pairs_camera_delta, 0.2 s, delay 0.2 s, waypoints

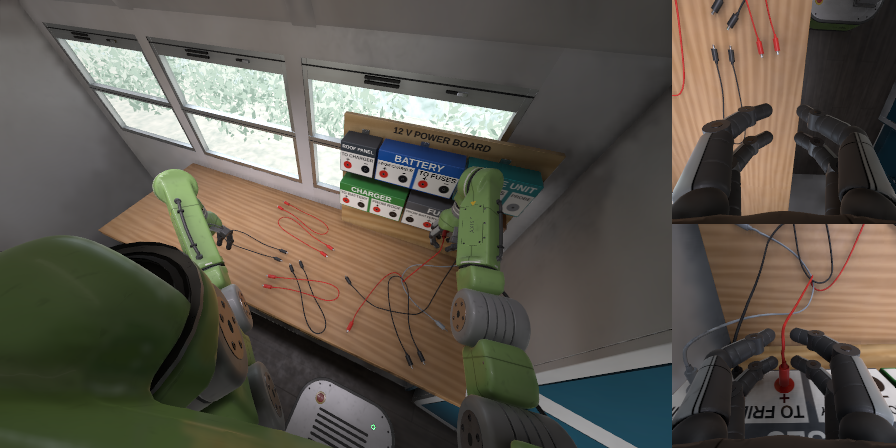R 347 59 745, 2 60 80, -92 -31 26, 15, tips 18 -17 146, 18 15 146, -18 15 146, -18 -15 146. L -364 80 715, 0 64 76, -38 71 -60, 26, tips 18 21 147, 18 -21 147, -18 -21 147, -18 21 147. Base. Camera 820, 0 -65 -76

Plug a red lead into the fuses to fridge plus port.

R: position x=+0 y=+0 z=+0 rotation rx=-0.1 ry=+0.0 rz=+0.0 grip=-1 thumb thumb_x=+0 thumb_y=+3 thumb_z=+1 index index_x=+0 index_y=+0 index_z=+1 middle middle_x=+0 middle_y=-1 middle_z=+1 ring ring_x=+0 ring_y=+0 ring_z=+1 | L: position x=+0 y=-1 z=+1 rotation rx=+0.1 ry=+0.0 rz=+0.0 grip=-1 thumb thumb_x=+0 thumb_y=-1 thumb_z=+0 index index_x=+0 index_y=+0 index_z=+0 middle middle_x=+0 middle_y=+0 middle_z=+0 ring ring_x=+0 ring_y=+0 ring_z=+0 | base forward=+0 left=+0 turn_left=+0.0
